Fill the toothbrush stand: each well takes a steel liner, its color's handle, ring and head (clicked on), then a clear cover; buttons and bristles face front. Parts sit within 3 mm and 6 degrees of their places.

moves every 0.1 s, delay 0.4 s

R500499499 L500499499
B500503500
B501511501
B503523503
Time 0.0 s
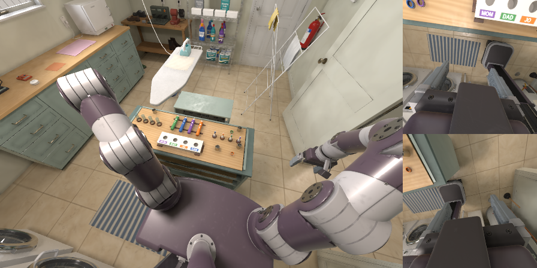C556 R621655309500600499595500470094e586546278 L409666348500600500595501469094e434552317 E518556

B504534504
B505543505
B506551506
B507557507
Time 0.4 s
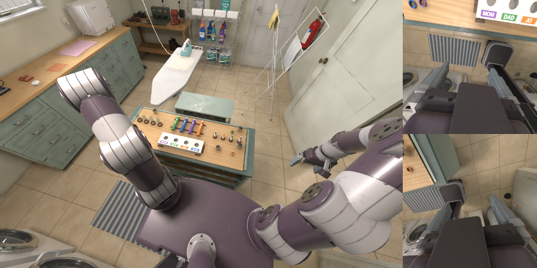C556 R620655309500600500595500470094e586546278 L408666349499600500595501469094e433552318 E518556

B508561507
B508563508
B507563508
B507560507
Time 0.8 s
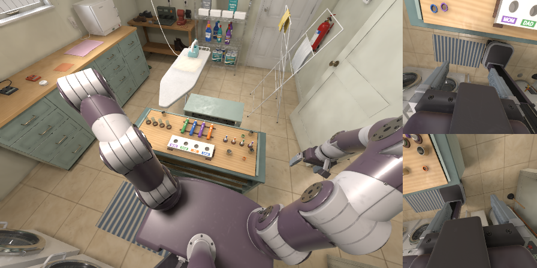C556 R620655309500600499595500470094e589545277 L409666348499600500595501469094e436552316 E518556

B507555506
B506549506
B504541505
B503531504
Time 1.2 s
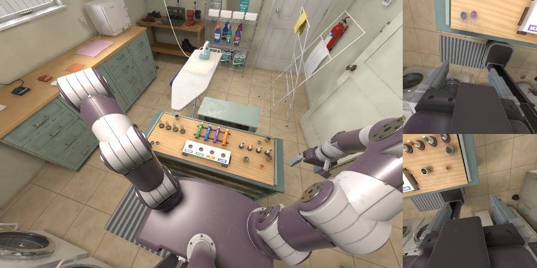C556 R620655309500600499595500470094e586546278 L409666348499600500595501469094e433552317 E518556

B503521502
B502510501
hold
hold
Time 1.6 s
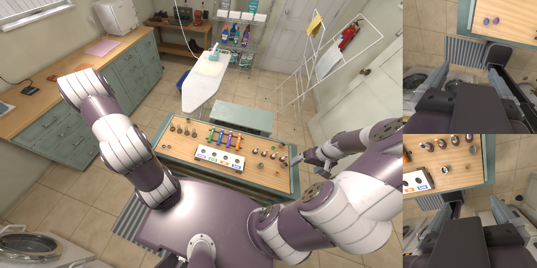C556 R621654308501600499595499470094e588546277 L410667348500600500595500469094e435552316 E518556

R501500498
hold
hold
hold
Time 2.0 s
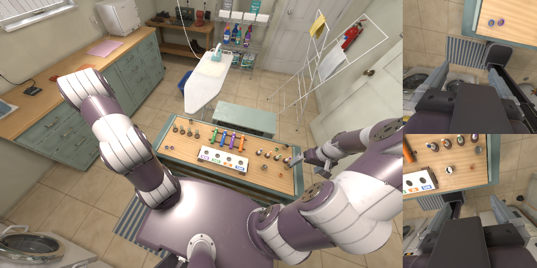C556 R621655308500600499595500469094e587546278 L410666348500600500595500469094e434552317 E518556

hold
hold
hold
R500503499e500504500 L500503499e500504500
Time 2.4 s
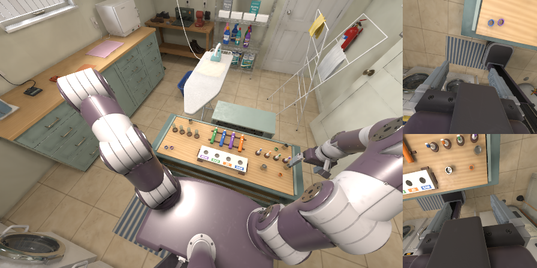C556 R621655309500600499595500470094e587546278 L409666348500600500595500469094e434552317 E518556

R500511499e500511500 L500511499e500512500
R500517499e500518500 L500517499e500518500
R500517499e499519499 L500517499e500518499
R500513499e499514499 L500512499e500514499
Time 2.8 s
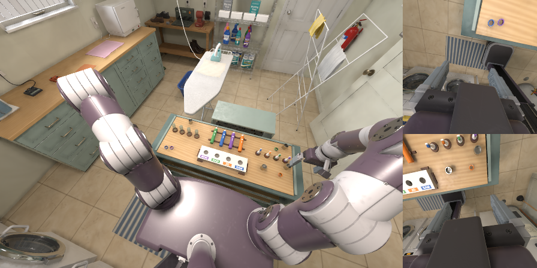C556 R620655309500600499595500470094e586546278 L409666348499600500595501469094e433552317 E518556

L500505499
hold
hold
hold
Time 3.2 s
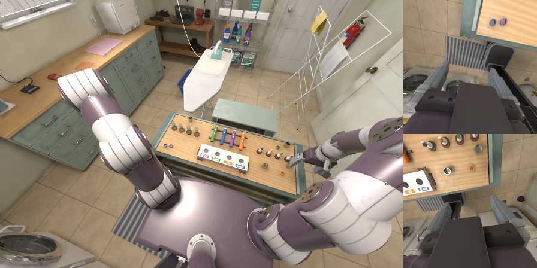C556 R621655309500600499595500470094e587545278 L409666348500600500595500469094e434551317 E518556

hold
E490502
E467507
E441513
E429515
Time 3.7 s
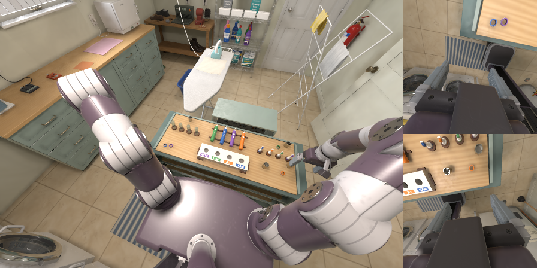C556 R621655309500600499595500470094e586546278 L409666348500600500595501469094e434552318 E518556

E441513
hold
hold
hold
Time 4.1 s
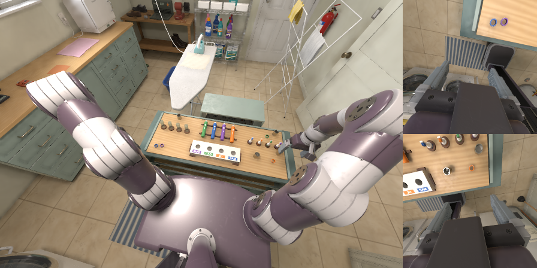C558 R608654327500600499599500485094e579545292 L392666333500600500599500484094e422552307 E509558

hold
hold
hold
hold
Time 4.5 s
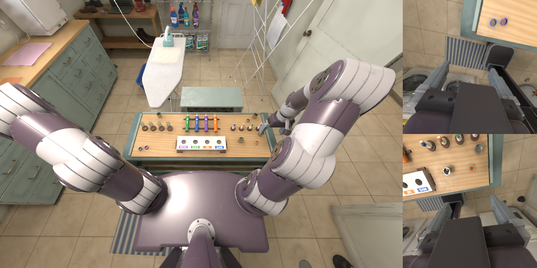C560 R592654344500600499600500501094e569545304 L378665315499600500600501500094e411551294 E500560

R497506501500500500495 L504500506
R492513505500500500481 L508502516501499500491
R485524510 L513505529
R479533514500500500484 L517507540502498500492
R476538516 L519508547503497501500
R475540517501500500493 L521508548503497501493
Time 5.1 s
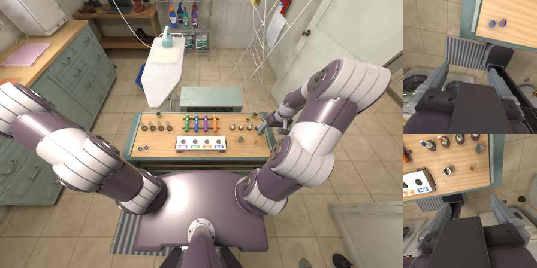C560 R590656345500600499600500501079e569545305 L379666318499600500600501500094e411551295 E500560

R475540516 L521508548504496500500
R475540515 L521508548505496500493
R476540514502500501500 L521508548505496500500
R480538512 L521508549505496500493
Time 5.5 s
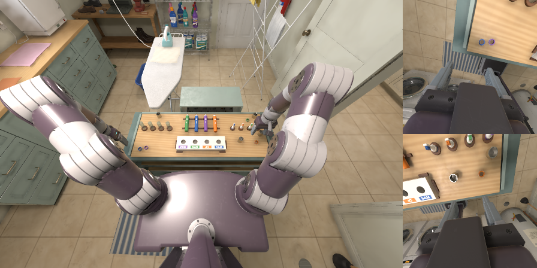C560 R581671351501600499600499501052e567553315 L386669335498600502600502504070e414555303 E500560

R488529507 L521508549505496500500
R495519502 L521508548505496500495
R499509499 L521507548505496500500
L521507548505496500500
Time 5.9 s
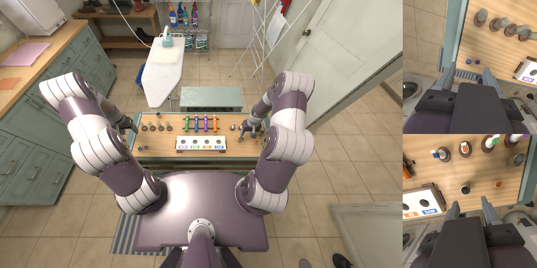C560 R570689358500600499600500501052e563567327 L395673357498600508599502510056e419561315 E500560

L521508548505496500500
L520509549505497500500
L520510549504497500500
L520512546504497500500
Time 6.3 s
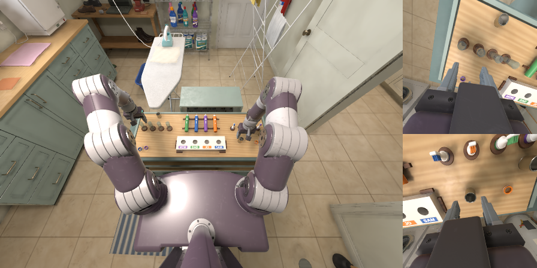C560 R568696359500600500600500501052e562575332 L404677379497599513599501517052e425569326 E500560

L517522539
L512530529503499500500
L507528516
R500499499 L502520506
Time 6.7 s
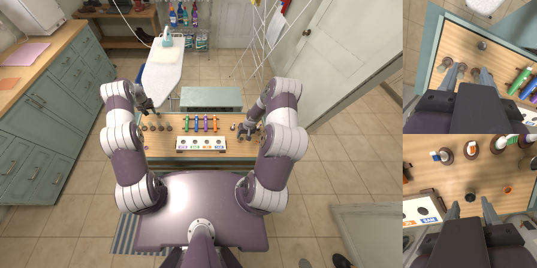C560 R568696359500600500600500501052e562575332 L412681398496598517598500521052e431582336 E500560

L500510501
hold
hold
hold
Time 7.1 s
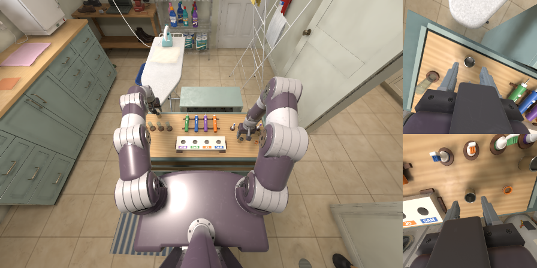C560 R568696359500600500600500501052e562575331 L417692411495598519597500523052e434601341 E500560

hold
L500499498
L500498497
hold
hold
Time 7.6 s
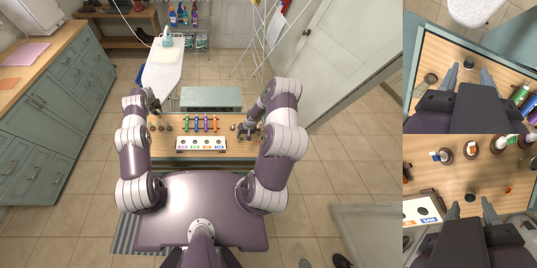C560 R568696359500600500600500501052e562575332 L417695412495598520597500523052e434603342 E500560

hold
R500503499
R501508499
R501514499
R501519499
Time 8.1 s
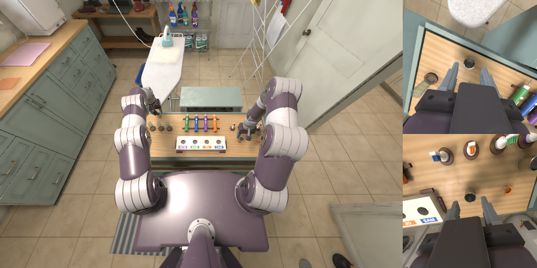C560 R568696359500600500600500501052e562575332 L417695411495598520597500523052e434603342 E500560

R501516499500501500500
R500510499500501500474
R500505499
hold
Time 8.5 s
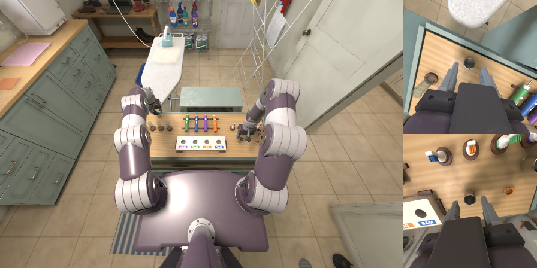C560 R568699359500600500600500501052e562578333 L417695411495598521597500523052e434603342 E500560

R500501498
hold
hold
R499493498
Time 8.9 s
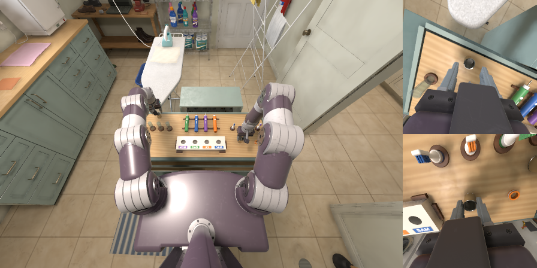C560 R568705359500600500600500500031e563583335 L417695411495598521597500523052e434603342 E500560

R497484498
R487473498
R474468495
R462475493
R453485492
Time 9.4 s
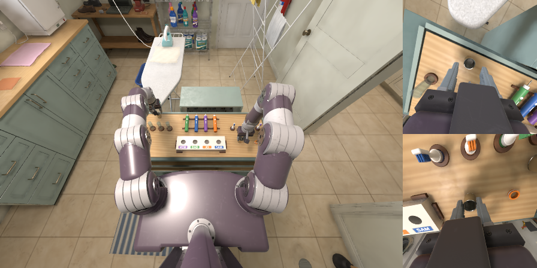C560 R568704359500600500600500500031e562582334 L417695411495598520597500523052e434603342 E500560

R449491492
R449493492499499501500
R454497492
R461503493
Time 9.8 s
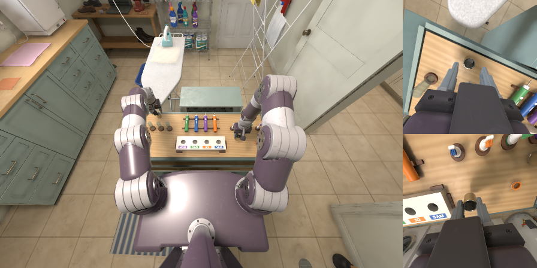C560 R558693358500600501600500500031e554571331 L417695411495598520597500523052e434603342 E500560

R475509495
R489512497
R497508499
hold
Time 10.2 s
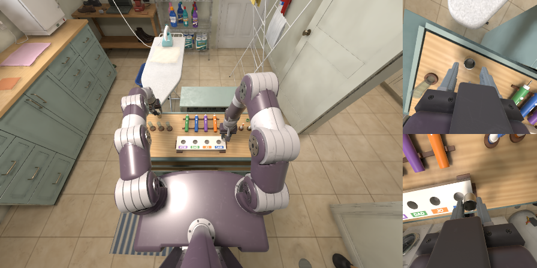C560 R539690355501600500600499501031e539568328 L418695411495598520597500523052e434603342 E500560

hold
hold
hold
hold
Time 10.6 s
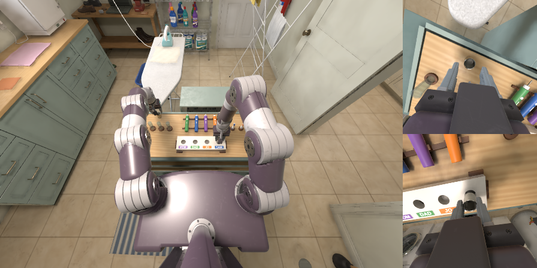C560 R530694354500600499600500501031e534572330 L418695411496598520597500523052e435603342 E500560

R501501500
R502503500
R502504500
R501504500
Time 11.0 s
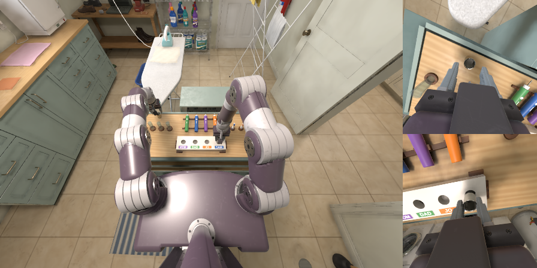C560 R530694354500600500600500501031e534572330 L418695411496598520597500523052e434603342 E500560

R501504499
R501504499
R500504499
R500505499
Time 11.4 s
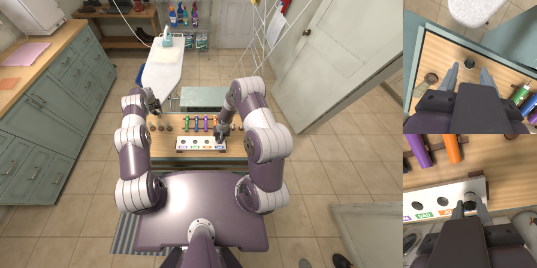C560 R530696354500600499600500501031e534573330 L417695411495598520597500523052e434603342 E500560

R501505499
R501504499
R501504499
R500504499
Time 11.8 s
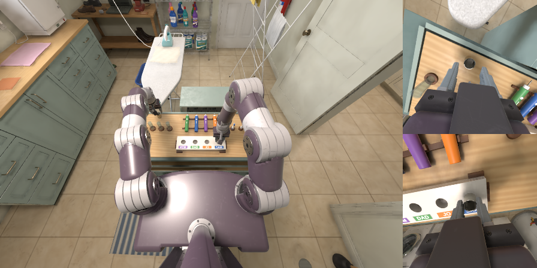C560 R530698354500600500600500501031e534575331 L417695411495598520597500523052e434603342 E500560

R500504499
R501504499
R501504499
R501504499
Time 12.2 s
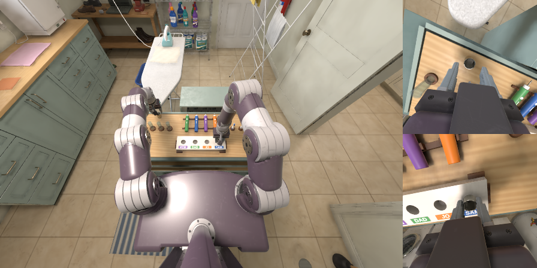C560 R530701354500600499600500501031e534577332 L417695411495598520597500523052e434603342 E500560

hold
R501499499
hold
hold
